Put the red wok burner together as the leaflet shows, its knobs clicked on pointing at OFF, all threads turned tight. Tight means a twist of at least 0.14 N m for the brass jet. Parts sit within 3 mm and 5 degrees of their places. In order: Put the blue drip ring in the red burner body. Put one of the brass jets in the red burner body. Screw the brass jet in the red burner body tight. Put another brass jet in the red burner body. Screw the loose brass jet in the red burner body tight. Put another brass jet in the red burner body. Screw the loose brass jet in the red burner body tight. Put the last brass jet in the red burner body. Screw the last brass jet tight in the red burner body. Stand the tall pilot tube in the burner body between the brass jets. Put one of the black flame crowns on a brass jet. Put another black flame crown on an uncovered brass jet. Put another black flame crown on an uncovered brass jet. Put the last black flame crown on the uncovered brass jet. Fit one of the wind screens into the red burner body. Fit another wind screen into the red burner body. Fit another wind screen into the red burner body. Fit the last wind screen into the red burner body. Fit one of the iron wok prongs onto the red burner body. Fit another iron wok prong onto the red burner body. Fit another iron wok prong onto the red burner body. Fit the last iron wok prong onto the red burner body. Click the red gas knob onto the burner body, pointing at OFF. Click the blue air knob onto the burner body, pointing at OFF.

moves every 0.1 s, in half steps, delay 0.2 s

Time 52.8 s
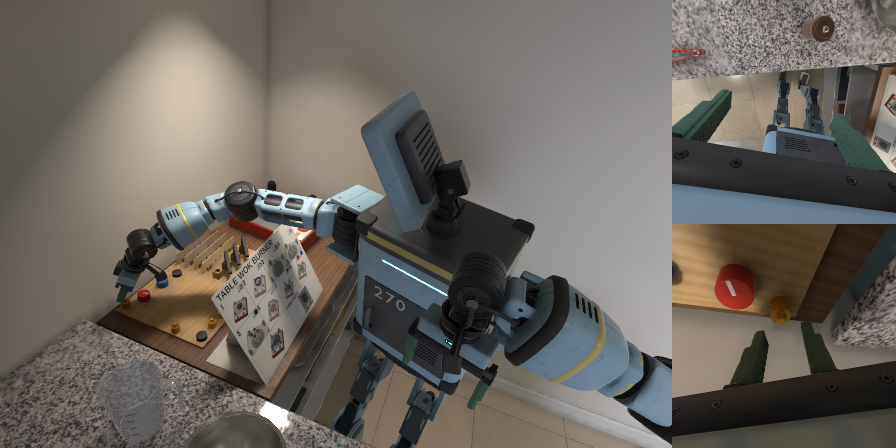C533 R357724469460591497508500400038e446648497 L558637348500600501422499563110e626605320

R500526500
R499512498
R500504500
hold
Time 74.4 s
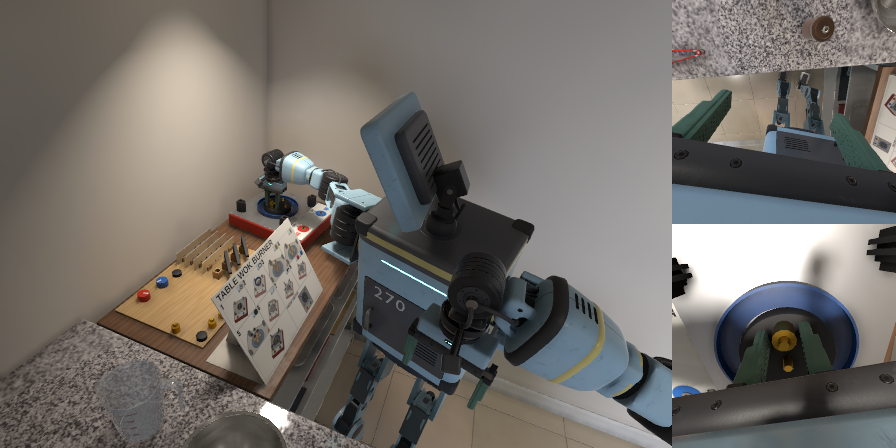C533 R456711604500600499407500537034e515657556 L558637348500600501422499563110e626606320

R500502500
hold
hold
R500500500500500500482
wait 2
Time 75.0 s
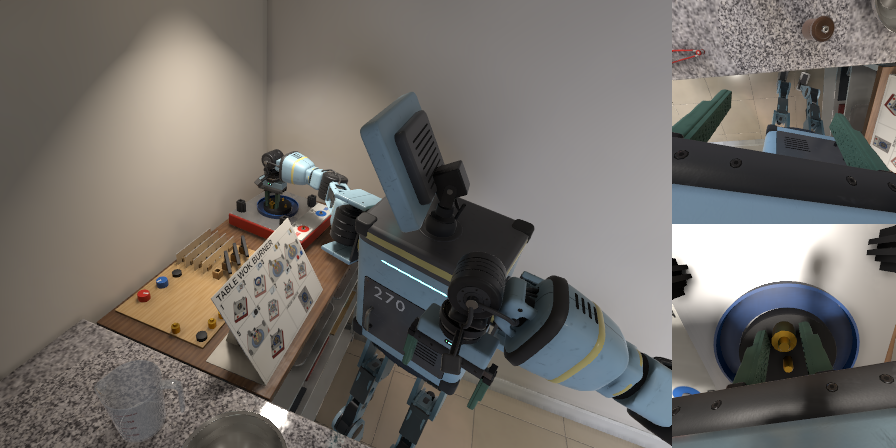C533 R456712604500600499407500537034e515657556 L558637348500600501422499563110e626606320

hold
R500500500500502500500
R500500500500538500500
R500500500500584500500
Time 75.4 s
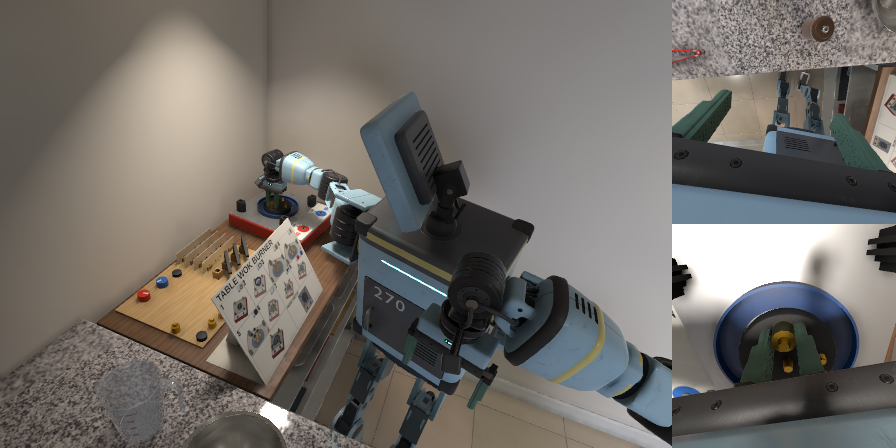C533 R455712604500600500407500537024e515657556 L558637348500600501422499563110e626606320

R500500500501606502500e502512499
R500500500501612502500
R500500500501614502500
R500500500501614502500e499512498
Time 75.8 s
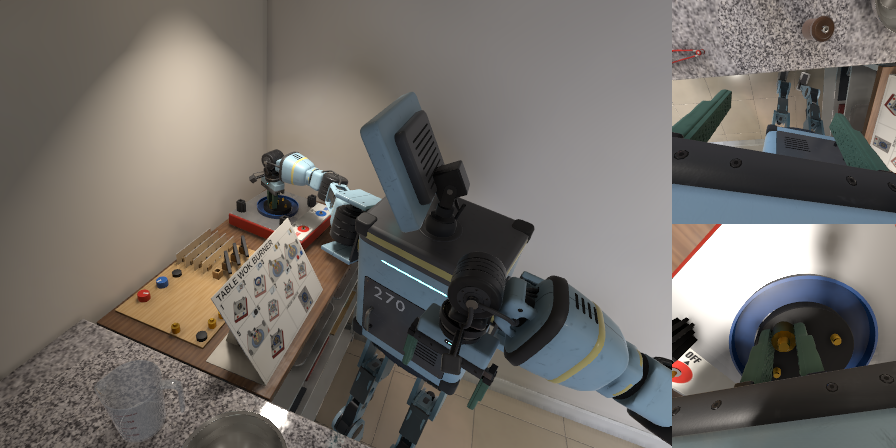C533 R456712604500600500455500590024e515658555 L558637348500600501422499563110e626606320

R498500501501612502500
R498500501501612502500
R498500501501614502500e497514497
R499500503501614502500
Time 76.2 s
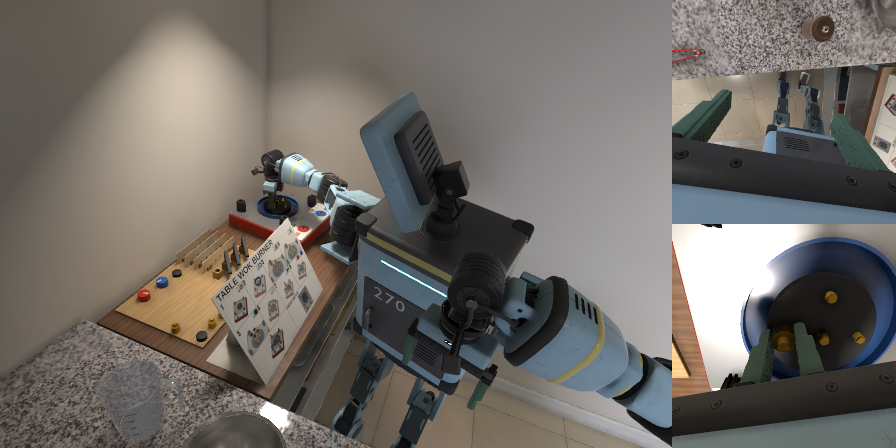C533 R456712604500600500538500592024e514660555 L558637348500600501422499563110e626606320

R499498503501614502500
R499498503501612502500e496514495
R501498502501612502500
R501498502501614502500e493518494
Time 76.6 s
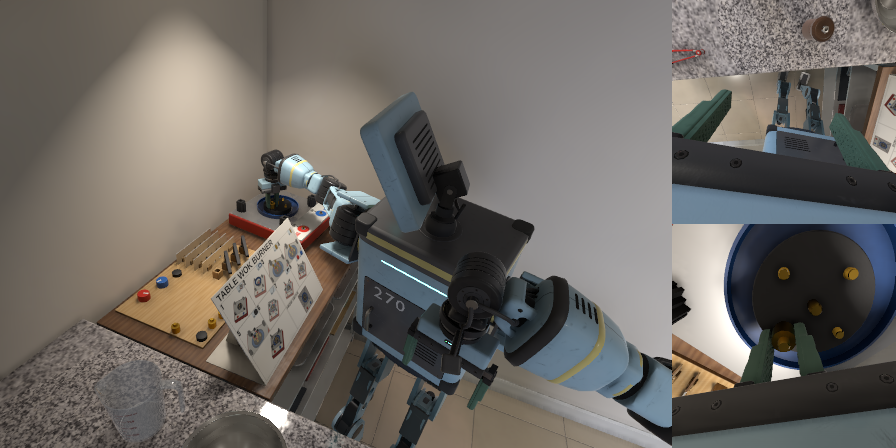C533 R455712604501600500595499531024e513663554 L558637348500600501422499563110e626606320

R501498502501614502500
R501498502501612502500
R501498502501614502500e493516494
R501498502501614502500
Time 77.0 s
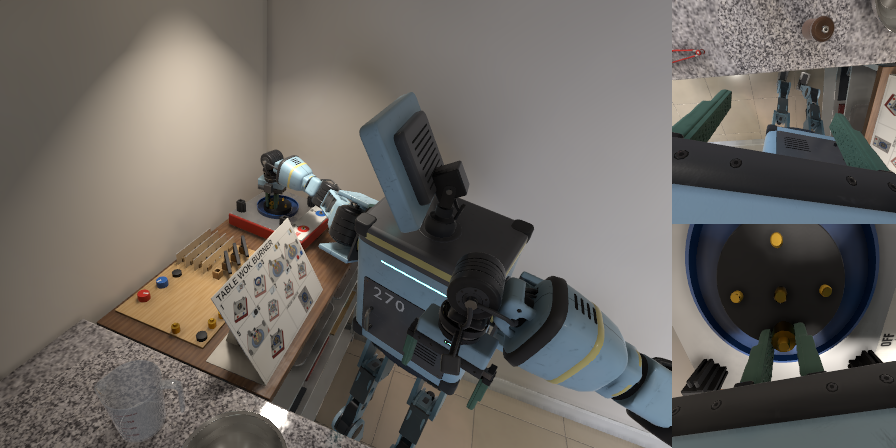C533 R455712604501600500586499449024e511666553 L558637348500600501422499563110e626606320

R501498502501614502500
R501498502501612502500e490518491
R503498501501614502500
R503498501501610502500
